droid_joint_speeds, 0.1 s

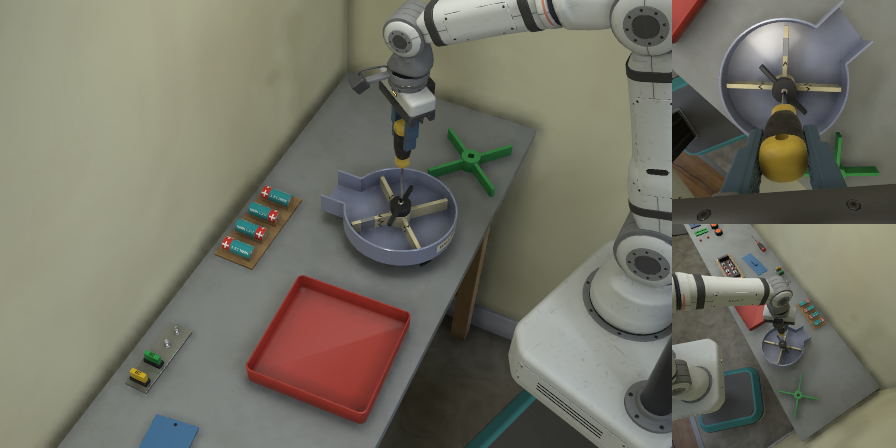R joints -15 11 110 0 60 -56, 493 117 263, 0 -1 -100, 95 -32 0, 31. Torso joints 487. Base. Camera -209 954 1268, 48 -46 -75, -69 -72 0

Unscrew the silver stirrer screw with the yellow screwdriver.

[0.00, 0.01, -0.01, 0.00, 0.02, -2.19, 1.00, 0.000, 0.000, 0.000, 0.00]
